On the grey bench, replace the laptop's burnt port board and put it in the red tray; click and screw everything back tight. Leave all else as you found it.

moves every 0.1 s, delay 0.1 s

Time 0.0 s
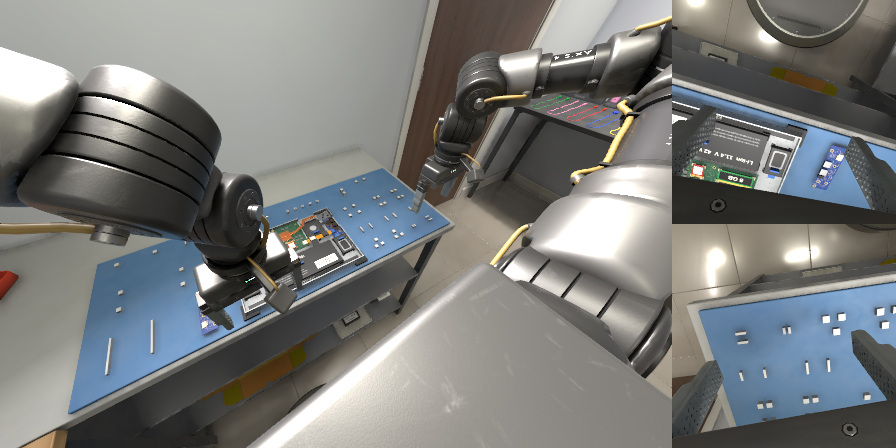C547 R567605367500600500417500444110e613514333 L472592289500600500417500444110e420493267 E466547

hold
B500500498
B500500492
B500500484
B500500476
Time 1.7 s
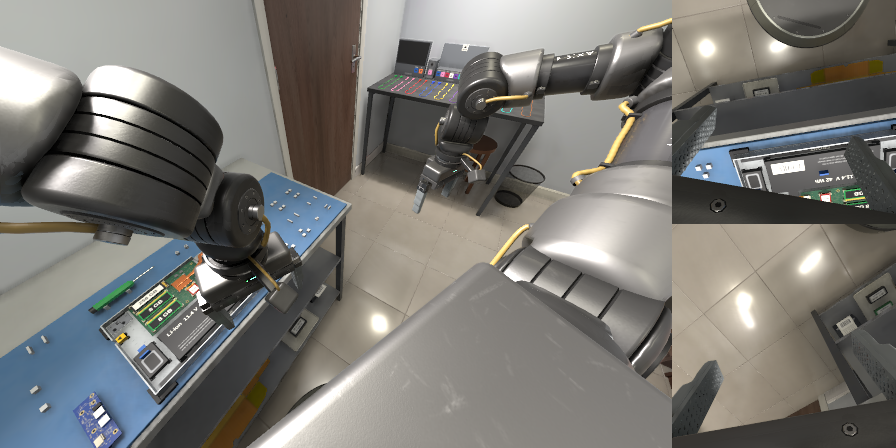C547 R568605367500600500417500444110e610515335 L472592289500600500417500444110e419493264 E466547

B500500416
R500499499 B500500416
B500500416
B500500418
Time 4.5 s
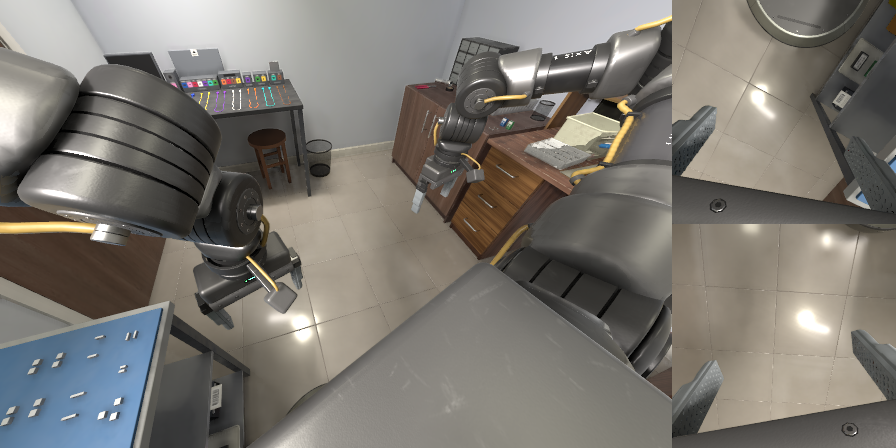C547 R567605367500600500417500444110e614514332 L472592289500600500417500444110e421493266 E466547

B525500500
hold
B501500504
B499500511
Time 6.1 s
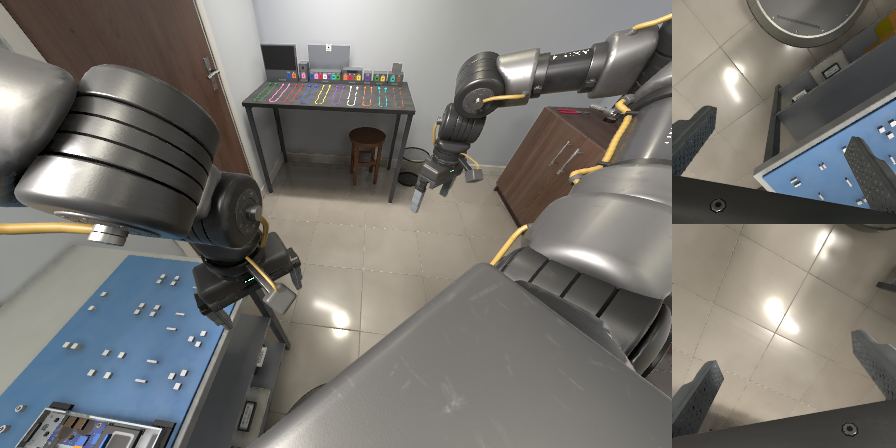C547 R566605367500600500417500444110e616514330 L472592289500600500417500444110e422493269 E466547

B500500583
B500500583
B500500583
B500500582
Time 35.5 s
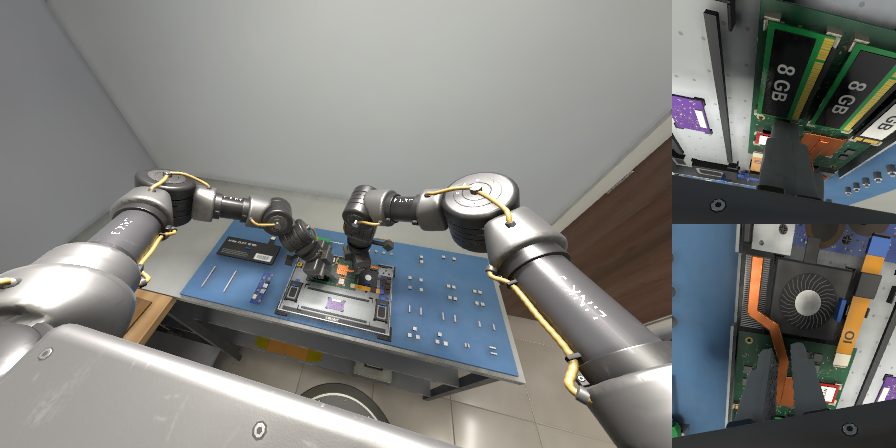C548 R519663346500600501515500401014e561563315 L502667341551585489523499597000e414577339 E514548

R521499476499526500500
R516504482499520500500
R509506491499512500500
hold
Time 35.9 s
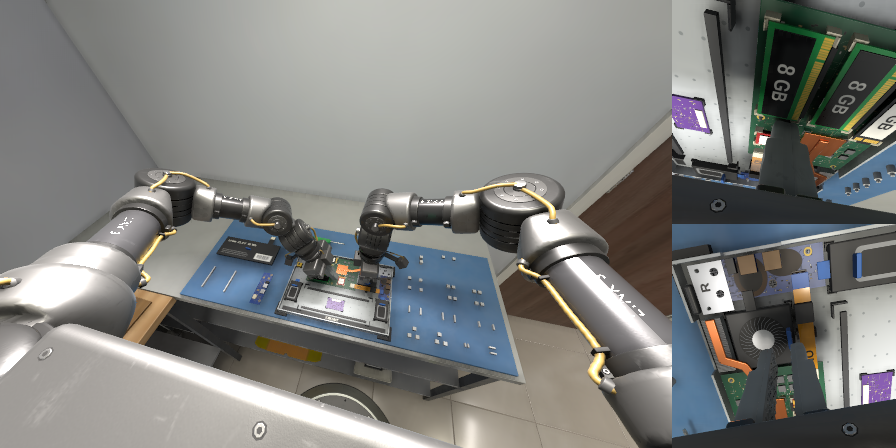C548 R526661337500600501483501402014e575564314 L502667341550586489523499597000e413577339 E514548

hold
hold
hold
hold
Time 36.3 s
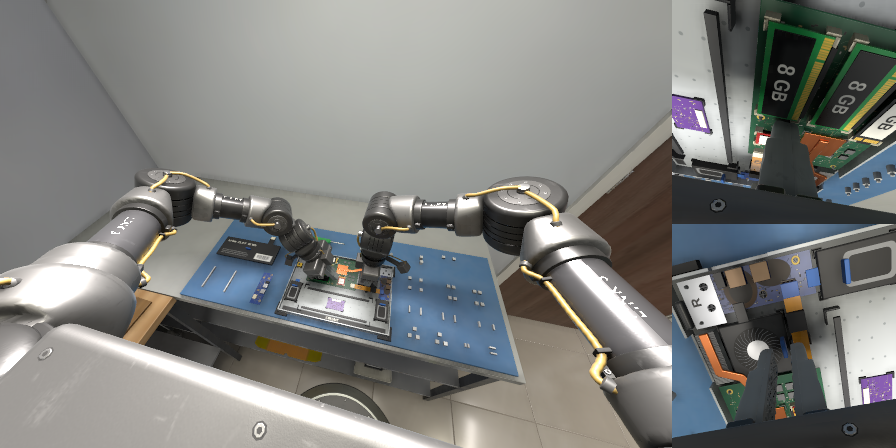C548 R527662336500600500478500402014e576565314 L502667341551586489523499597000e413577339 E514548

R501505502 L500520500
R501508502e498501500 L500522500
R501511503
R501511504
R501510503
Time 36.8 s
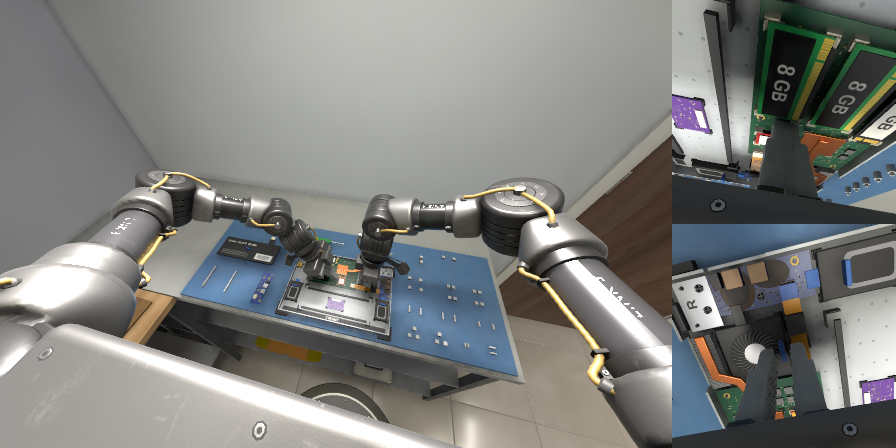C548 R527664336500600500479500402014e575566314 L502667342551585489523499597000e414578339 E514548

R501507503
R501505503
hold
hold
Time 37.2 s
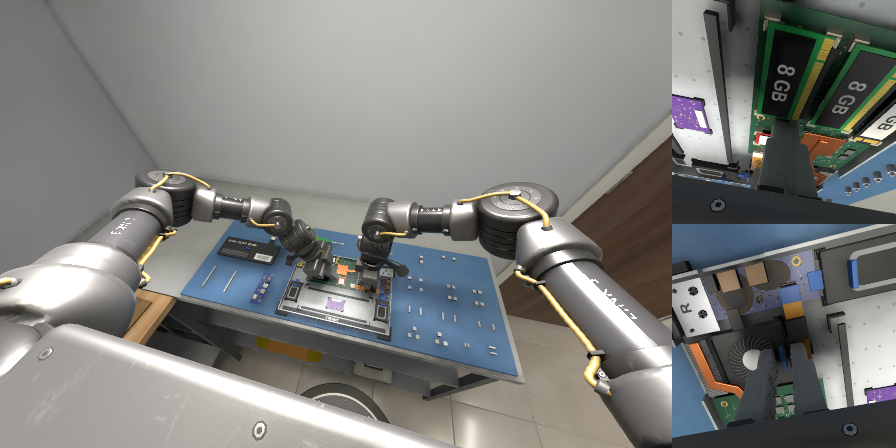C548 R527667336500600500479500402014e575568314 L502667342551585489523499597000e413578339 E514548

R501502503500500500486
hold
hold
hold
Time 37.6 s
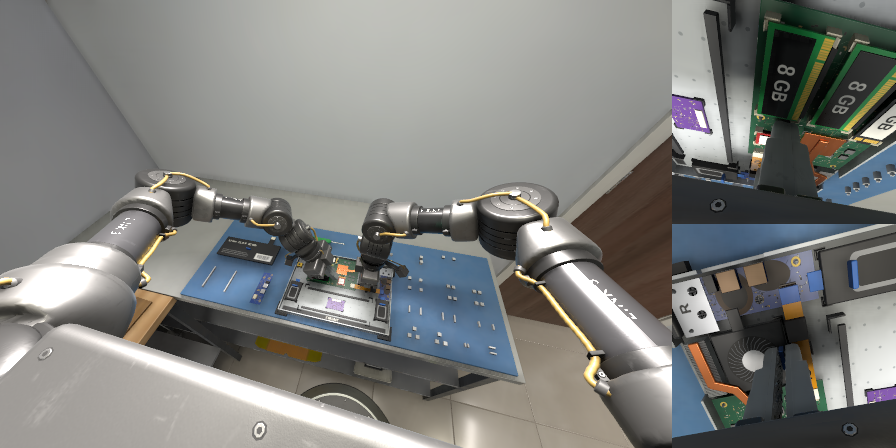C548 R527667336500600501478501402003e575568314 L502667341551585489523499597000e413578339 E514548

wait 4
R501502504
hold
hold
hold
R501502504498500500500
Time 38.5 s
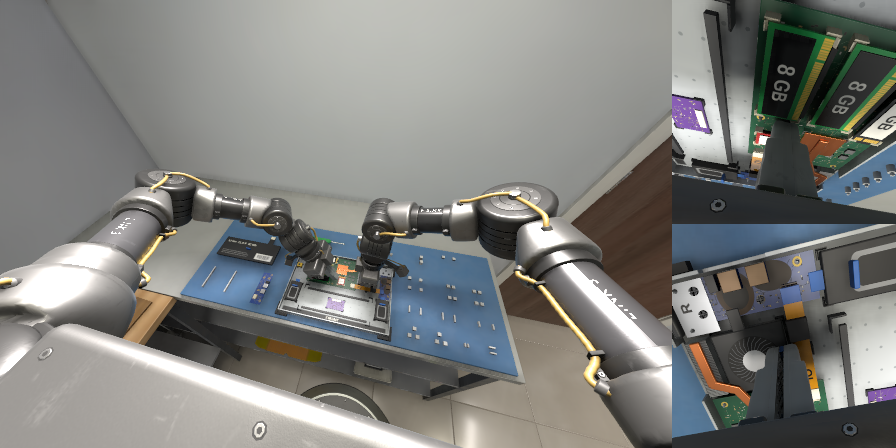C548 R527667336500600501479501402003e575568314 L502667341551585489523499597000e413578339 E514548

R501501504496500500500
R500500504496500499500
R500499504496500499500
R501499504496500499500
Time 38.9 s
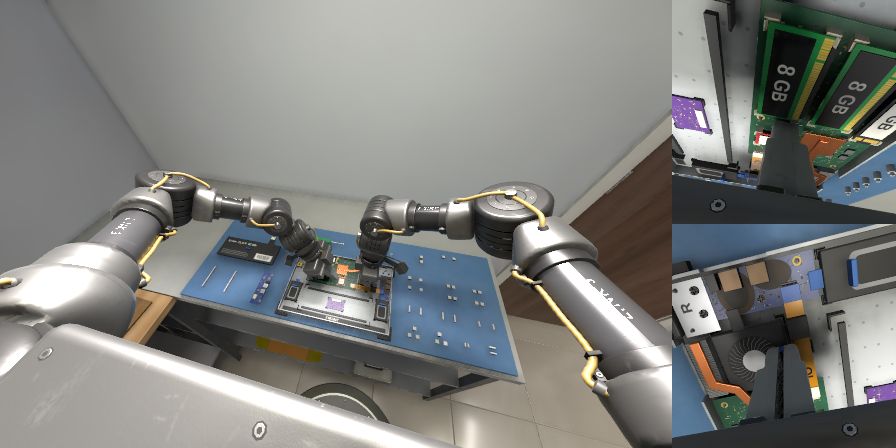C548 R527666336501600496478496402003e573568314 L502667342551585489523499597000e413578339 E514548

R501500504496500499500
R501500504496500499500
R501499504496500499500
R501499504496500499500
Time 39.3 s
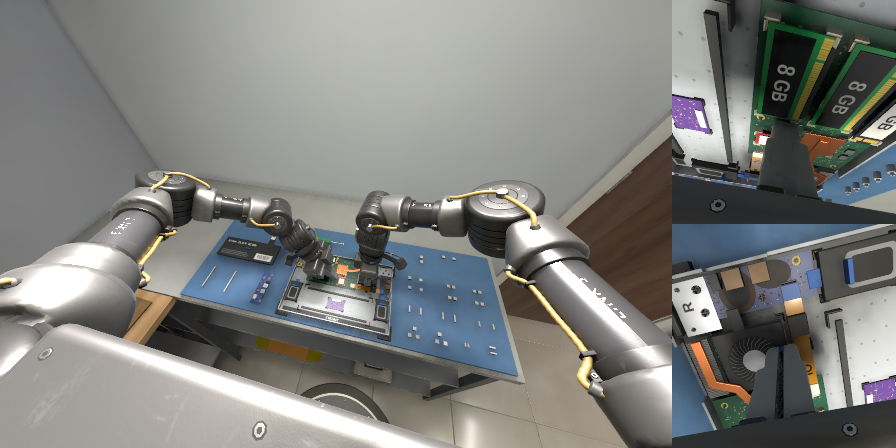C548 R527665336502599490478491403003e570567314 L502667341551585489523499597000e413578339 E514548

R500499504497500499500
R501499504498500499500
hold
hold
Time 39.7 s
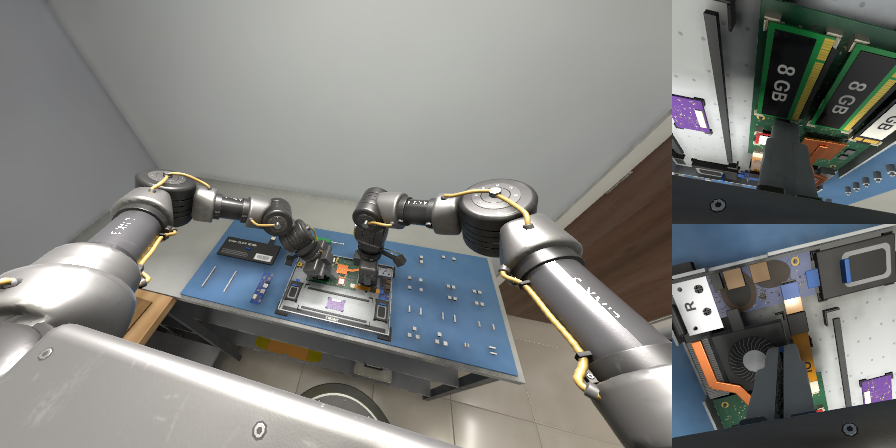C548 R527664336504599487478488403003e567567315 L502667342551585489523499597000e413578339 E514548

hold
hold
R501503503501500500500 L500519500
R500504503502500501500 L500516500
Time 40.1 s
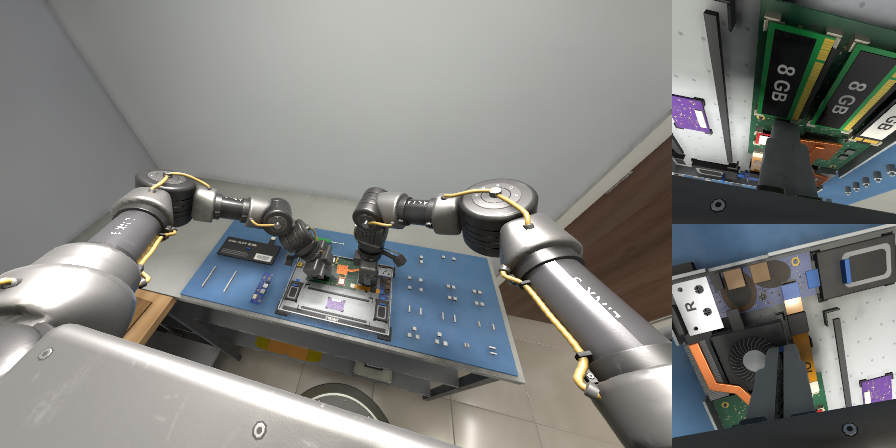C548 R527664336504599487478488403003e567566315 L502667341551585489523499597000e413578339 E514548

R501505503503500501500 L500511500
R501505502504500501500 L500507500
R501504502504501501500 L500503500
R501504502504501502500 L500501500
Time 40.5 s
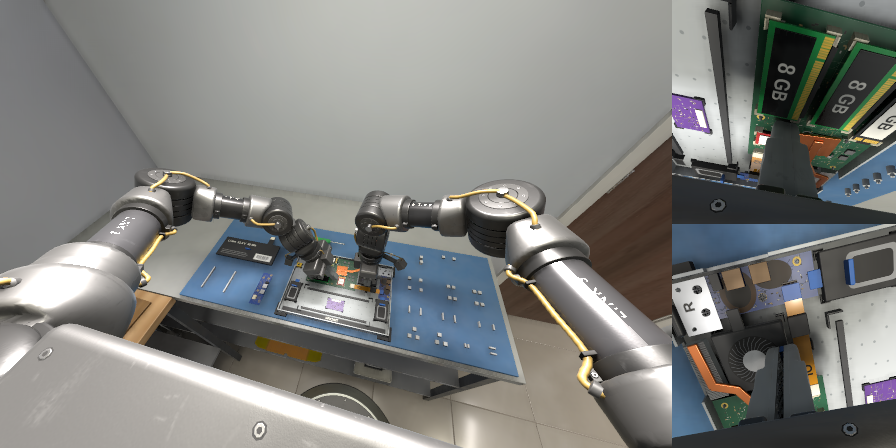C548 R527665335503600492479493403003e570567314 L502667341550586489522500597000e413577338 E514548

R501504502504500502500 L500500500
R501505502504500501500
R501504502504500501500
R501504502504500501500
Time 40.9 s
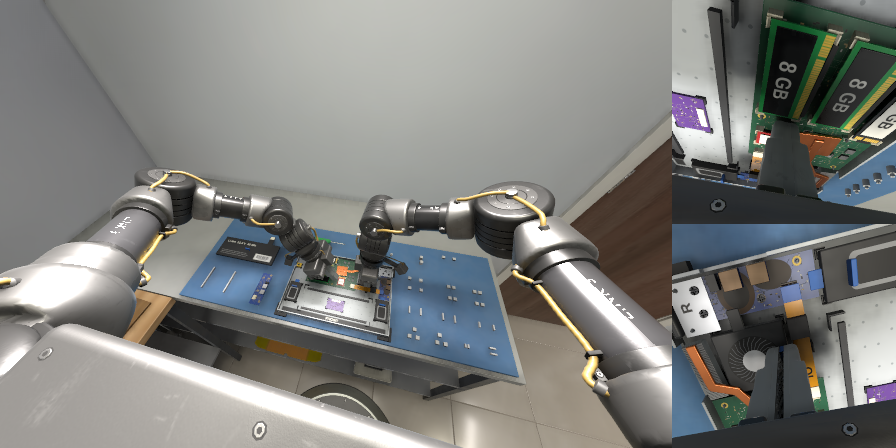C548 R527666335501600497478497402003e573567313 L501666340549586489522500597000e413577338 E514548

hold
R501502503501500500510
hold
hold
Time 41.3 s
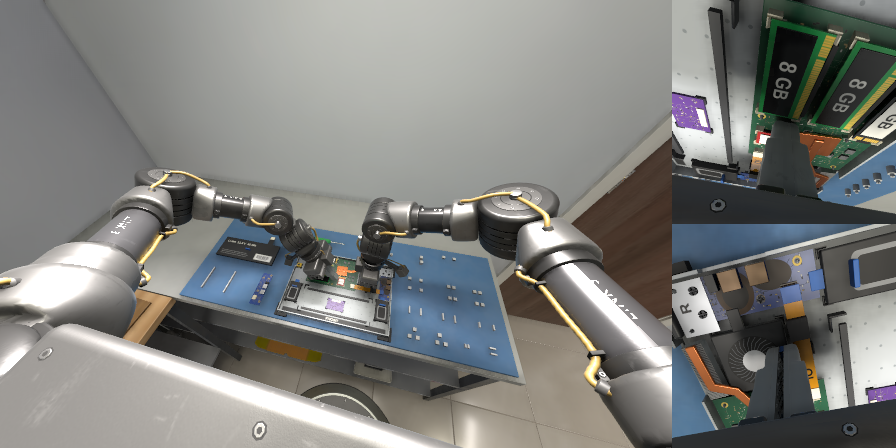C548 R527667335500600499478499402003e575568313 L502666340549586489522500597000e413577338 E514548

hold
hold
hold
R500496500
R499491501500499500500
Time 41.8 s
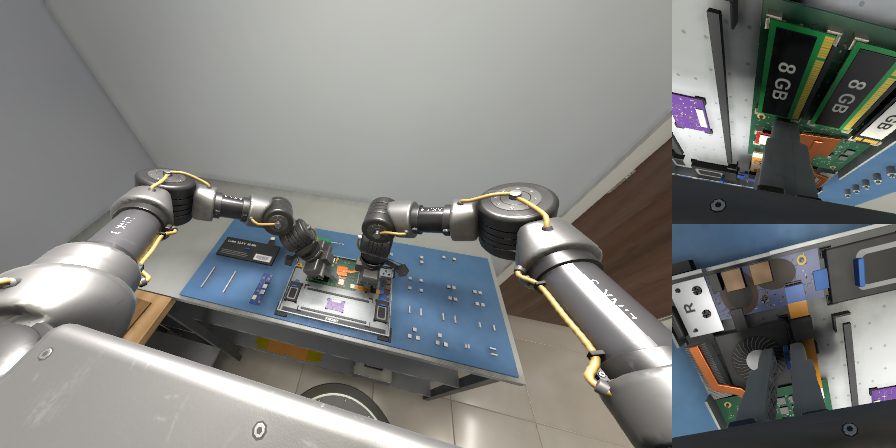C548 R527667335500600500478500402013e575568313 L502667340549586489522500597000e413577338 E514548

R494487508500491500500
R487488516500482500500
R481492525501476500500
R478498531501473500500
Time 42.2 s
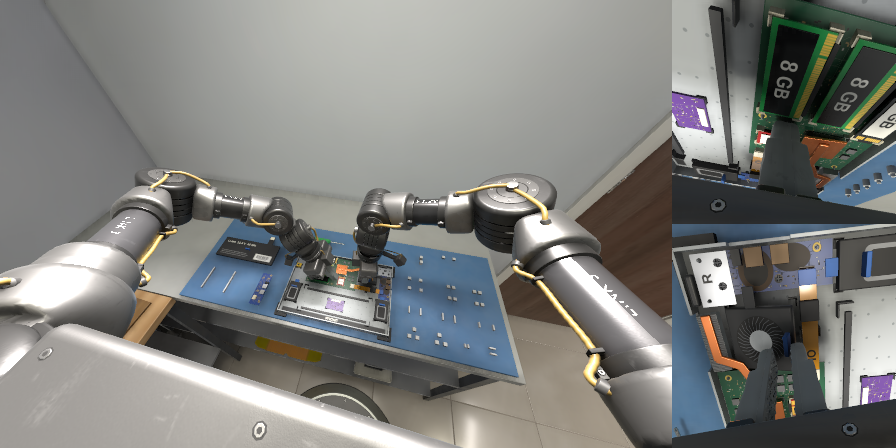C548 R523662339500600499495499400014e571564314 L501666340549586489522500597000e413577338 E514548

R484506529502480500500
R491510515501489501500
R498505504 L501500500
hold
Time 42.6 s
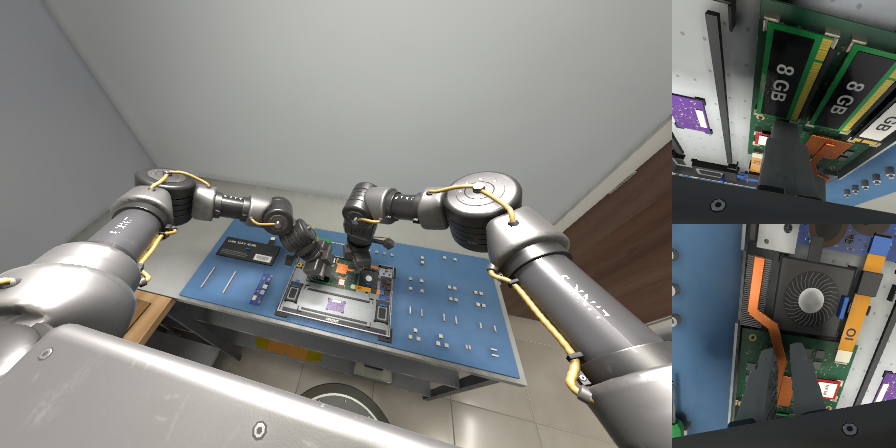C548 R518663346500600499519499402013e560563313 L502667340549586489522500597000e414577337 E514548

hold
R500501500
hold
hold
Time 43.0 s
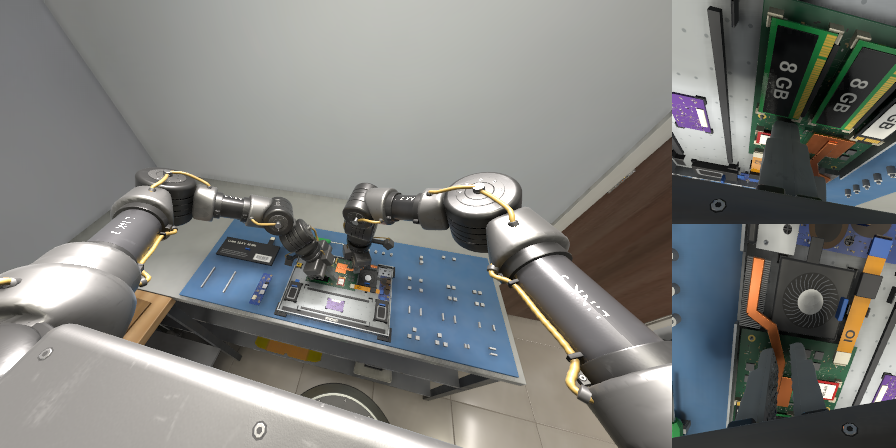C548 R518663346499600500519500402013e560564313 L502667340549586489522500597000e414577338 E514548

hold
hold
hold
R499500499
R499499498
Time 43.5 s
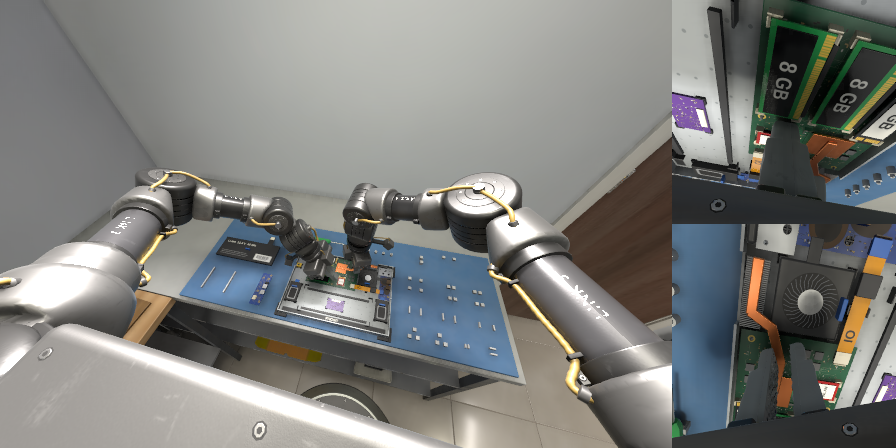C548 R518663346499600500519500402013e560564313 L502667340549586489522500597000e413577338 E514548

R500499497
Re499495501
hold
hold
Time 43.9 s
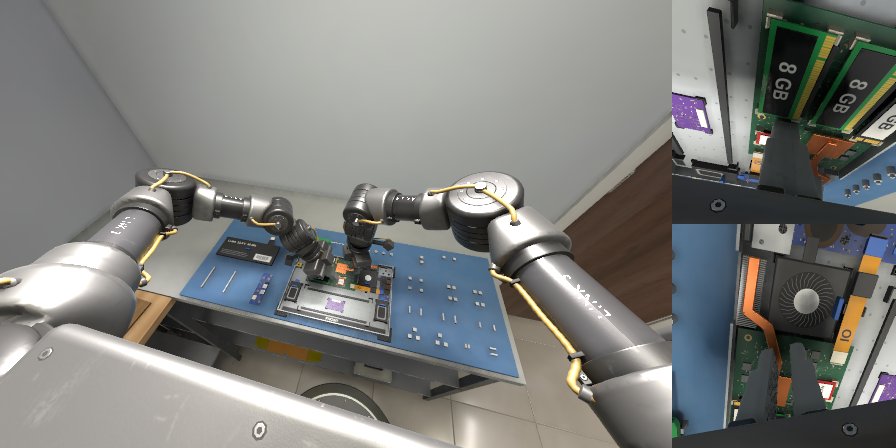C548 R518663346499600500519500402013e560563313 L502667340549586489522500597000e413577338 E514548

hold
R499501503
R499503506500501500500
R499507505
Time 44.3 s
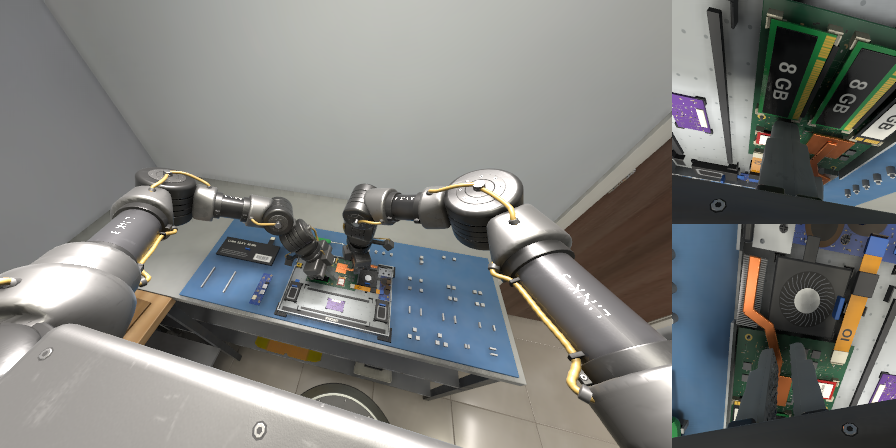C548 R518663346499600500519500402013e560562313 L502667340549586489522500597000e413577338 E514548

R499509503
R499508502
R500505501
R500502500
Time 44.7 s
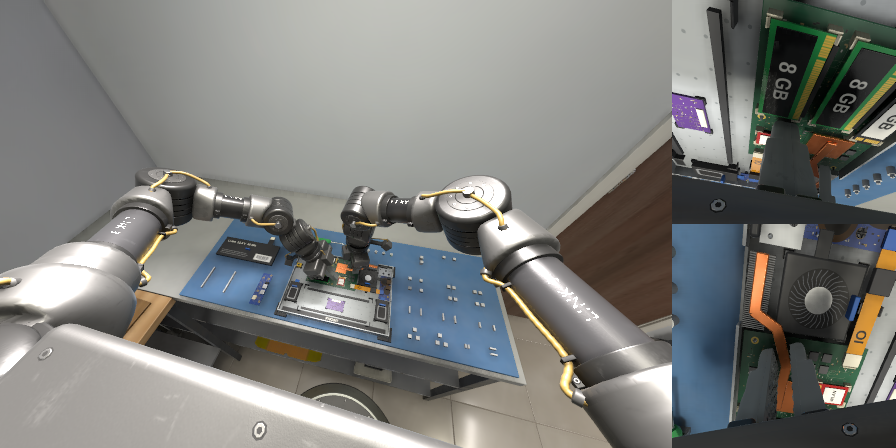C548 R517666348500600500518500402013e557565313 L502667340549586489522500597000e414577338 E514548

hold
R500500499500500500487
hold
hold
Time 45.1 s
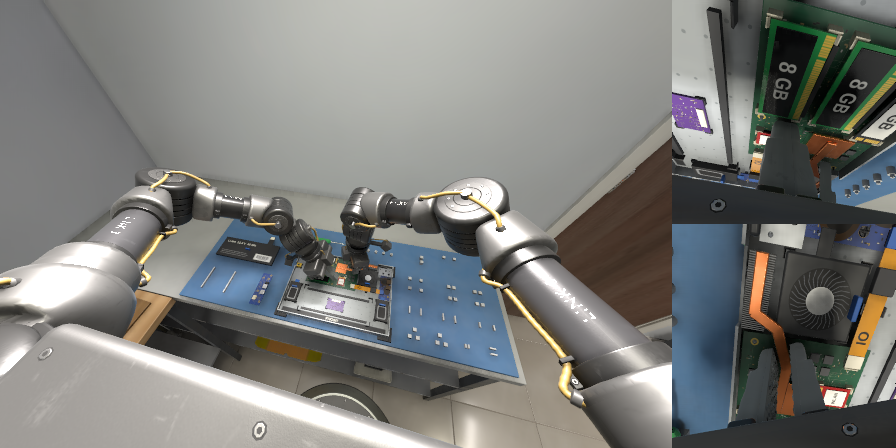C548 R517667348500600500518500402009e557566313 L502667340549586489522500597000e413577338 E514548

hold
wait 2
R500495500
R501488499
R506478499500499500500
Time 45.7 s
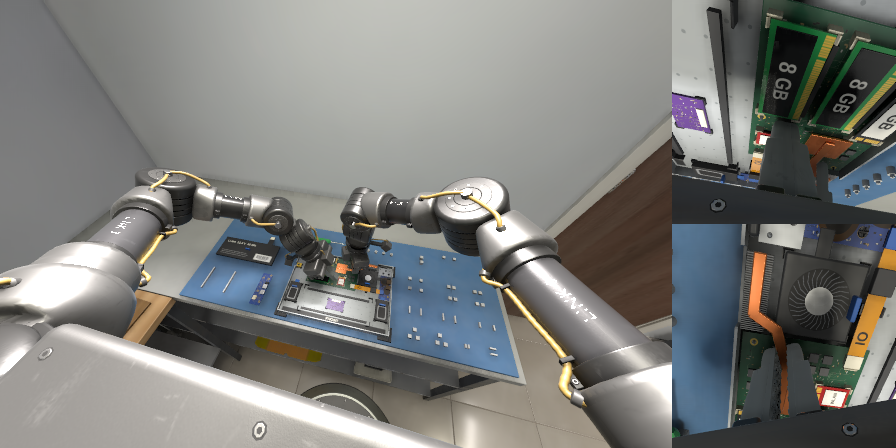C548 R517666347500600500518500402008e557565313 L502667340549586489522500597000e413577338 E514548

R512472499500498500500
R528478503
R544490506
R554498508
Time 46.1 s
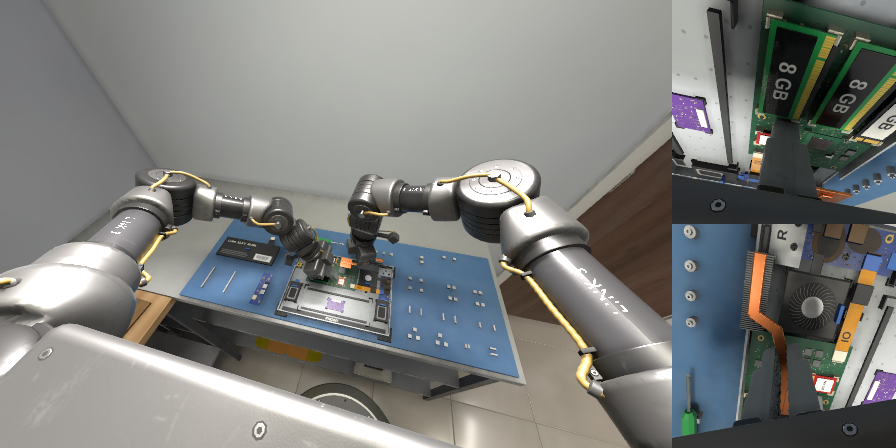C548 R523657348500600500520500402008e565558314 L502667340549586489522500597000e414577338 E514548

R555500509
R555500509
R554500509e534495495
R553500509e530494495
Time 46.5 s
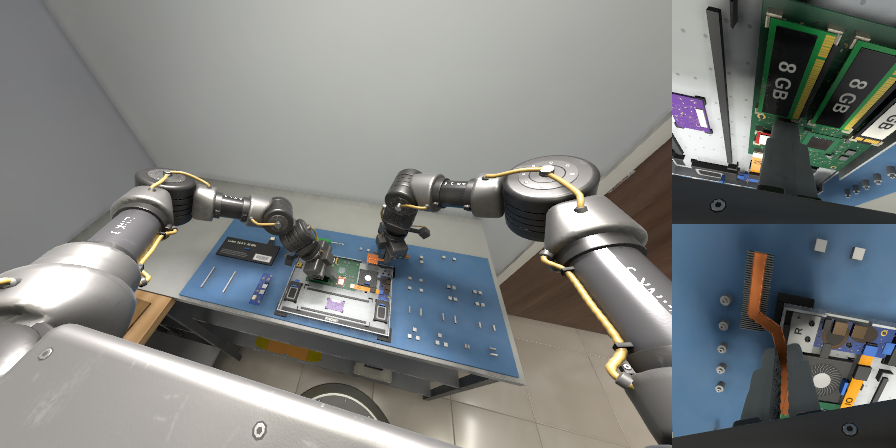C548 R548656352499600500520500402008e585555312 L502667340549586489522500597000e413577338 E514548

R554500509
R554499509
R554500508
R553500509
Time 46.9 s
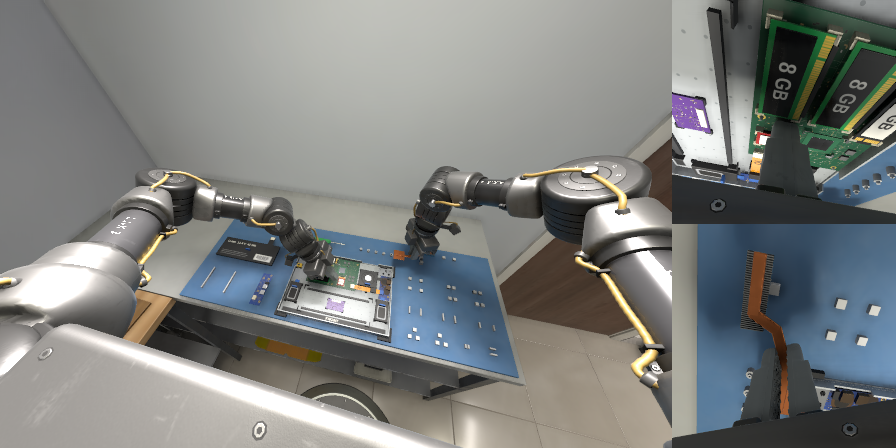C548 R571657356499600500520500402008e597554309 L502667340549586489522500597000e413577338 E514548

R548503508e518508494
R534513506
R519523503
R507524501
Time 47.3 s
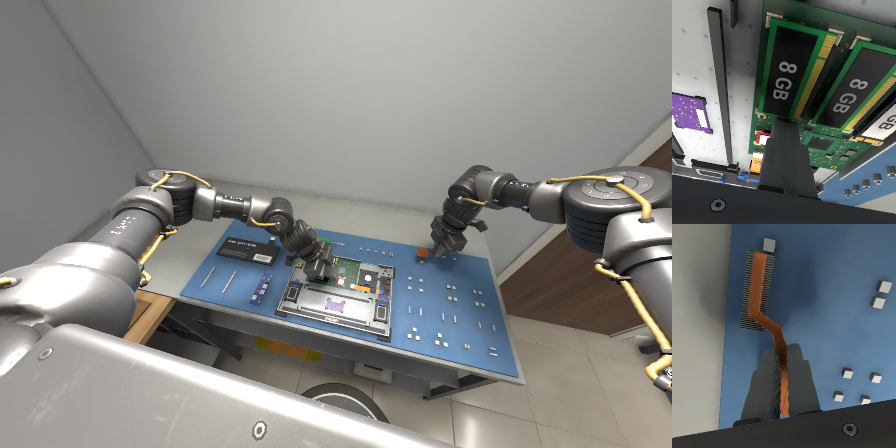C548 R587659359499600500519500402008e602558307 L501667340549586489522500597000e413577338 E514548

R502519500
R499512500e497514501
R499507500500500500510e499512498
R500503500500500500506
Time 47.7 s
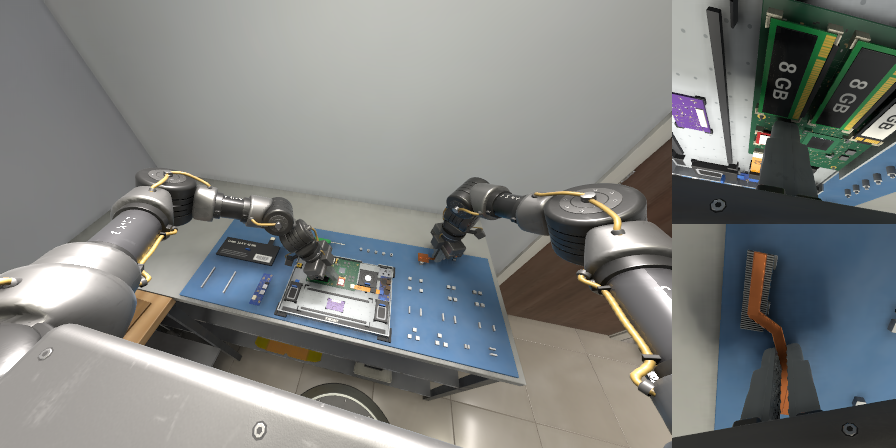C548 R589667359500600500520500402008e600565307 L502667340549586489522500597000e414577338 E514548

hold
hold
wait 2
R500499500
hold
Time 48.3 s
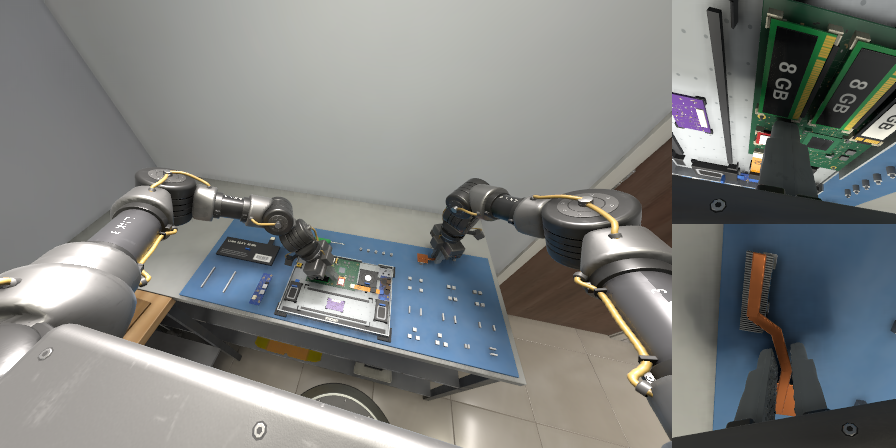C548 R589668359500600500520500402014e600566307 L502667340549586489522500597000e413577338 E514548

R500499500
R500499500
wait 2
R500494500
R499487500
R496477498
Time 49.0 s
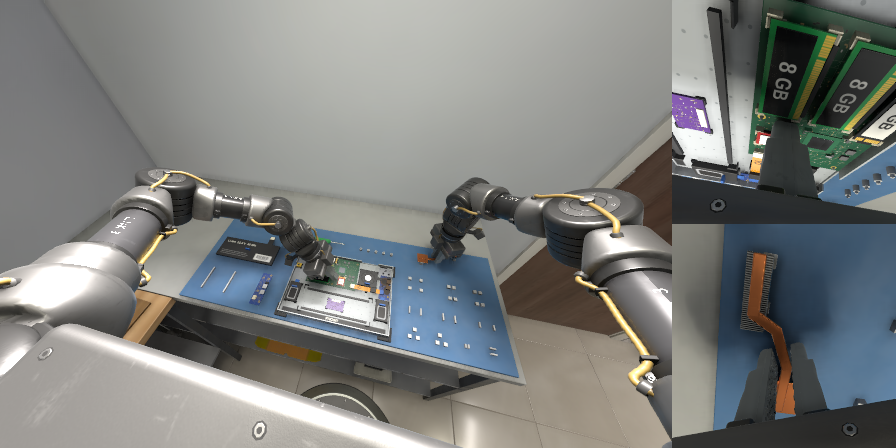C548 R589667359500600500520500402014e600565307 L502667340549586489522500597000e413577338 E514548

R489471495500502500500
R473477490500505500500
R457490483500508500500
R449498480499510500500
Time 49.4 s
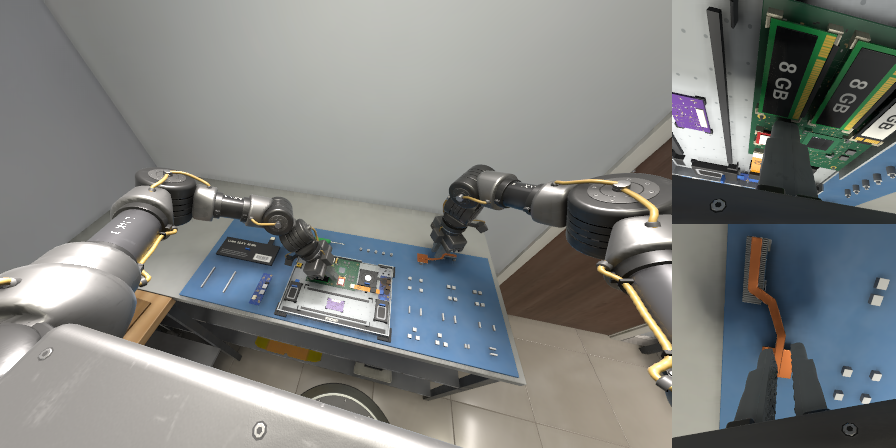C548 R584657357500600500516500401014e603558306 L501667340549586489522500597000e413577338 E514548

R447500480499510500500e485501505
R448500480500510500500
R448500480500510500500
R448500480500510500500
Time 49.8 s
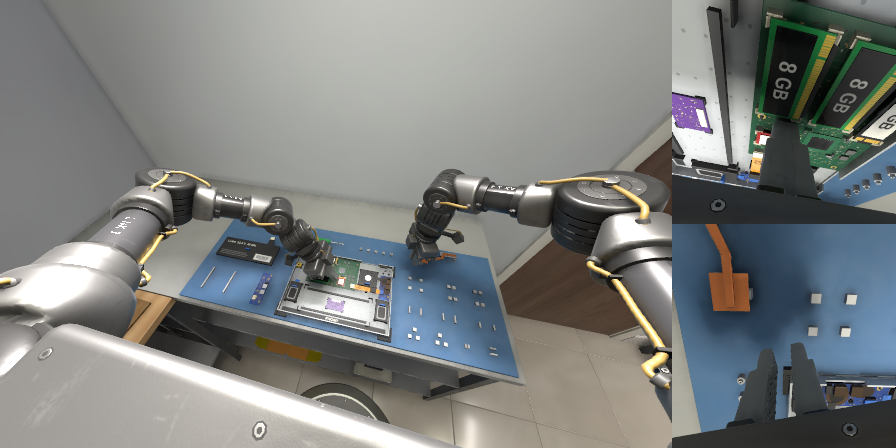C548 R560656348500600500500500400014e596560309 L502667340549586489522500597000e414577338 E514548

R448500480500510500500
R448500479500510500500
R450501480499509500500
R458505484500508500500
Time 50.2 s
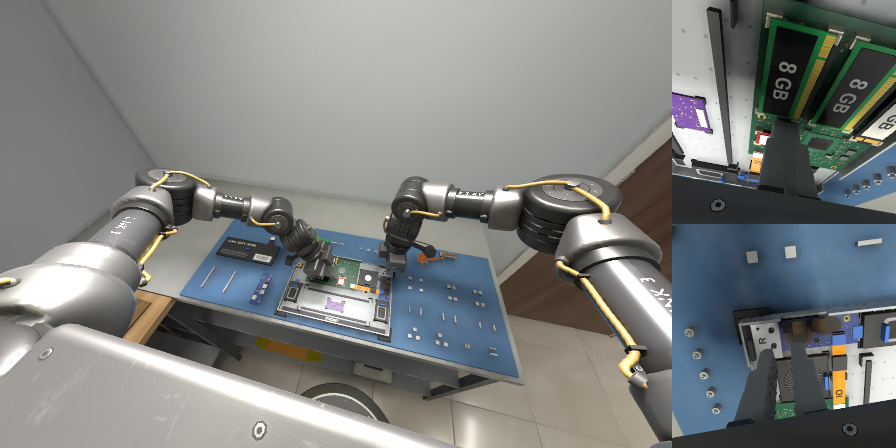C548 R540656340500600500487500401014e587562311 L502667340549586489522500597000e413577338 E514548

R467510487500506500500
R483513493e484509501
R495513498e493506500
R500508500
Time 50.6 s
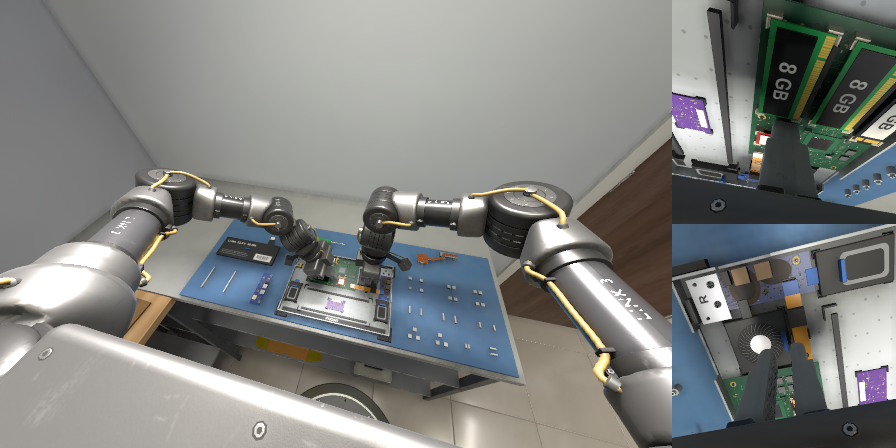C548 R527660335500600500479500402014e577567312 L502667340549586489522500597000e414577338 E514548

hold
hold
R501500500500501500500
hold
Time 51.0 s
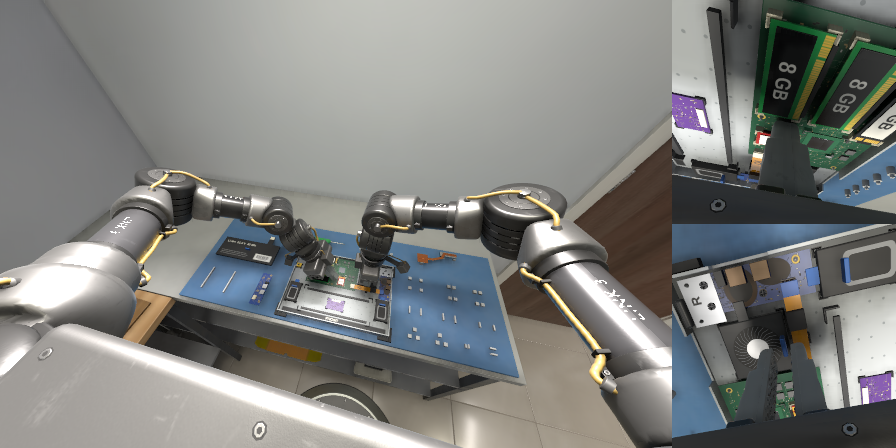C548 R526662335500600500479500402014e576568312 L502666340549586489522500597000e413577338 E514548

hold
hold
R500503500
R500506500
R500509500
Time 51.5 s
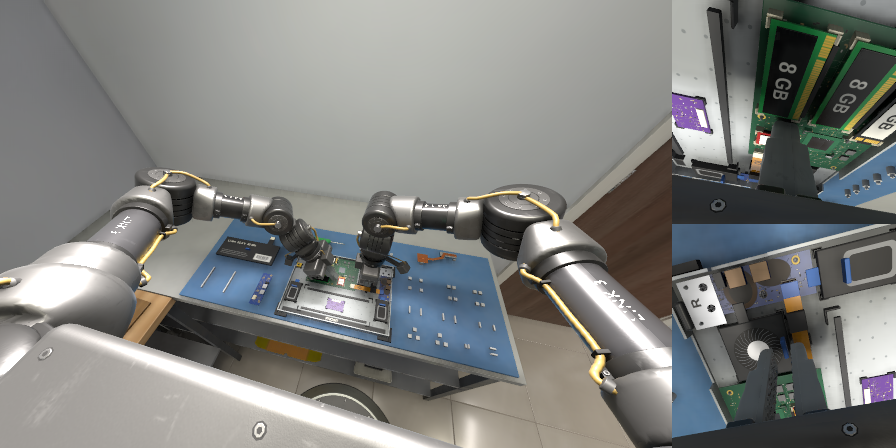C548 R527663335500600500478500402014e577568312 L502666340549586489522500597000e413577338 E514548

R501510500
R500508499
R500505499
hold
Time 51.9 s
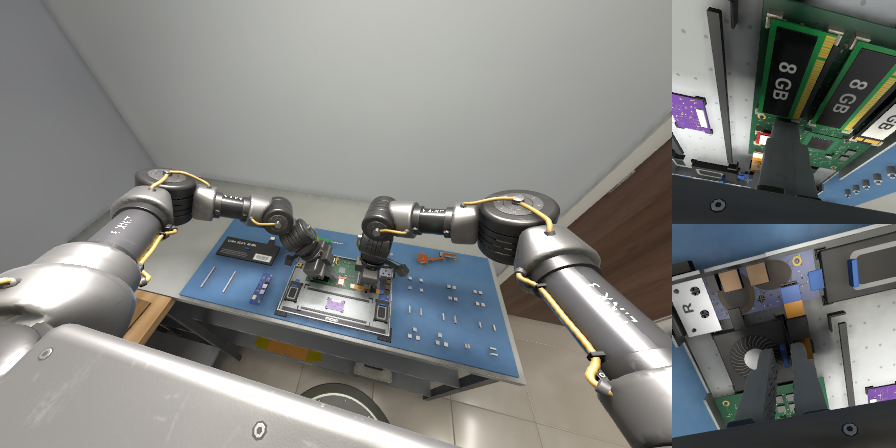C548 R527666334500600500478500402014e576570312 L502666340549586489522500597000e413577338 E514548

hold
R500499500500500500486
hold
R500500500
hold
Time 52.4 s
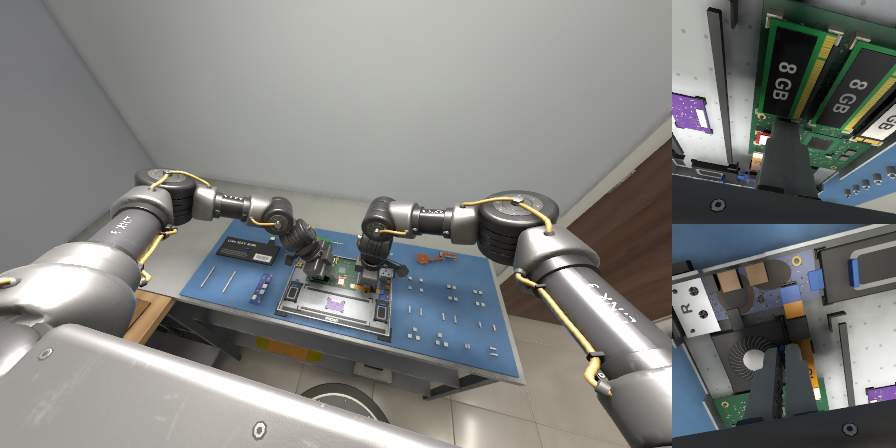C548 R527666335500600500478500402003e576571312 L502666340549586489522500597000e413577338 E514548

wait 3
R500495500
R501488500
R505478500
R512473499e514474502
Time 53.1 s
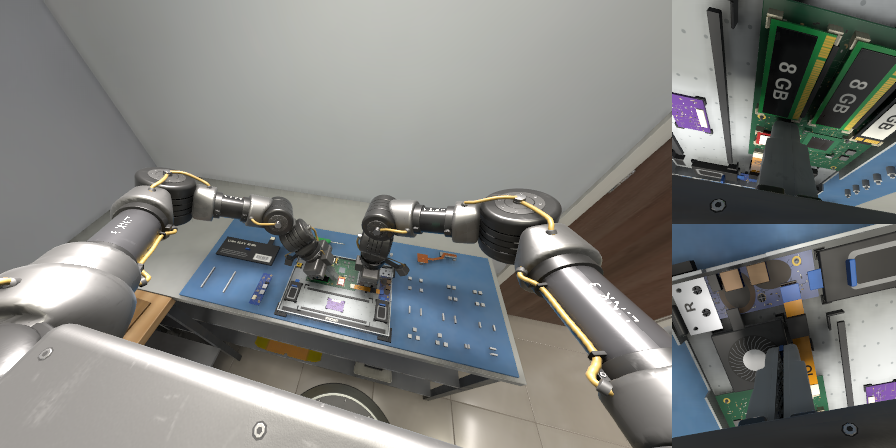C548 R527664335500600500478500402003e577569312 L502666340549586489522500597000e413577338 E514548

R529479497e527472499
R545491495e540483494
R554499494e548492489
R556500494
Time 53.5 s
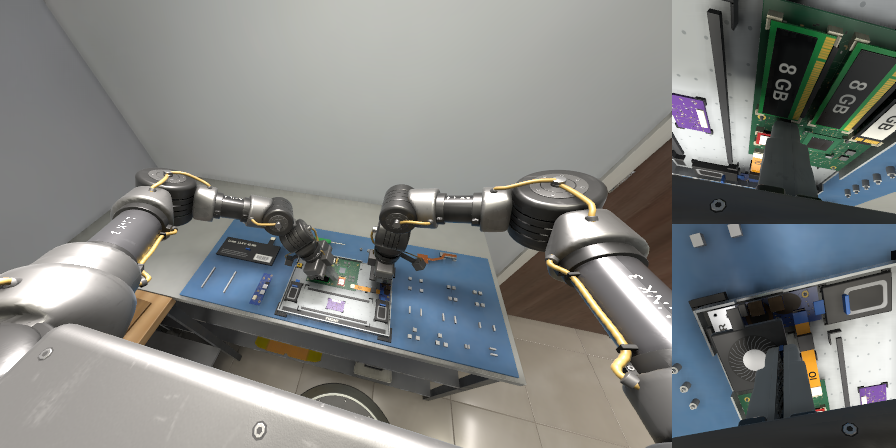C548 R538656334500600500478500402003e588561311 L502667340549586489522500597000e414577338 E514548

R553500494
R549502494
R535511496
R522521498
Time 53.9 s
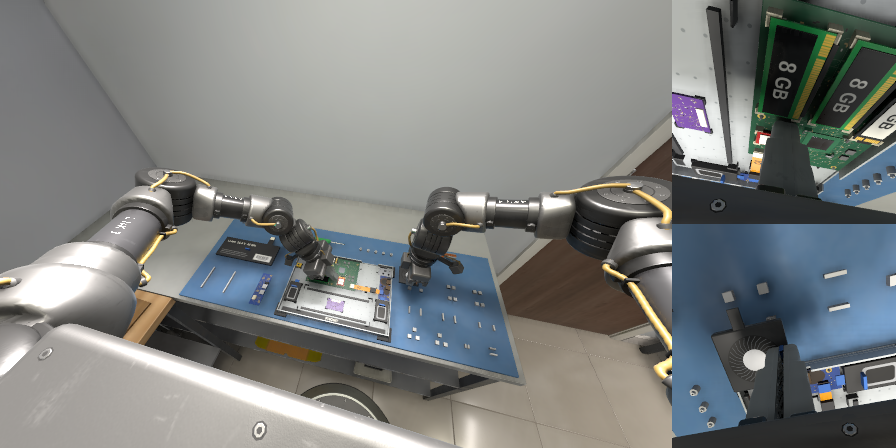C548 R562657331500600500478500402003e609560304 L502667340549586489522500597000e413577338 E514548

R509523499
R503519500
R500512500
R499507500500500500510
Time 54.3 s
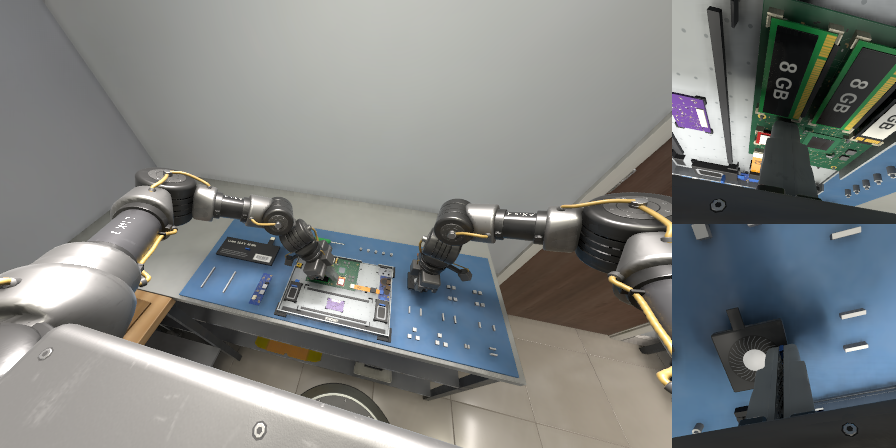C548 R566665331500600500478500402003e610565303 L502667340549586489522500597000e413577338 E514548

hold
hold
hold
hold
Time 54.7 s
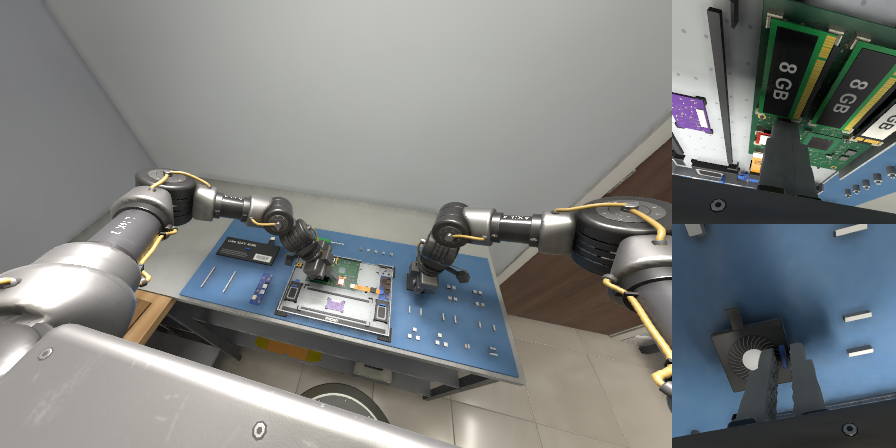C548 R566667331500600500478500402013e609566303 L502667340549586489522500597000e413577338 E514548

hold
R500495500
R500490500
R498480500
R493474499
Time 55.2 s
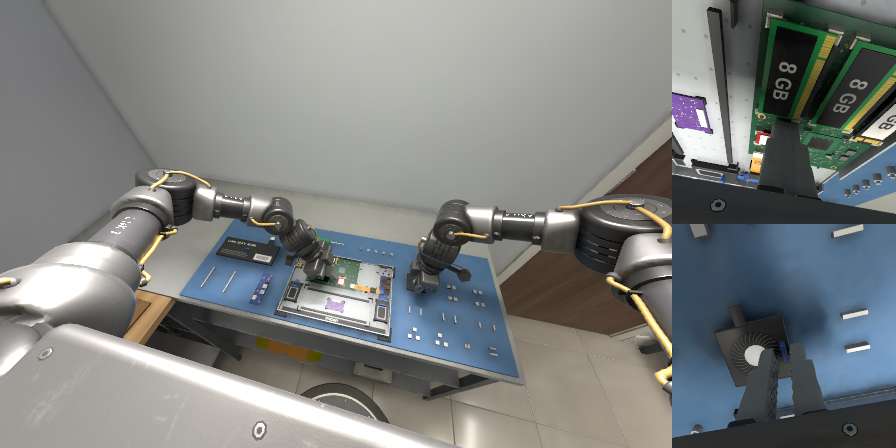C548 R565663331500600500478500402013e610563303 L502667340549586489522500597000e413577338 E514548

R478479499
R462488499500500500509
R452496498
R450499498
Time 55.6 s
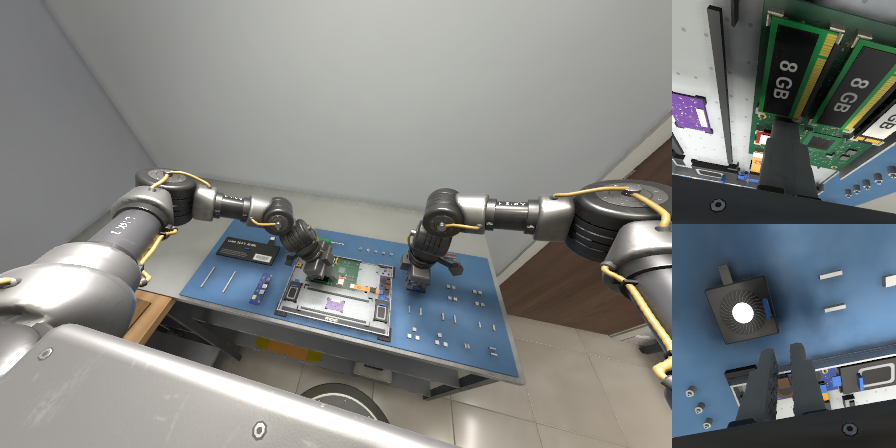C548 R554657330500600500478500402018e605561306 L502667340549586489522500597000e413577338 E514548

R451500498
R455501499
R466508499
R478516499
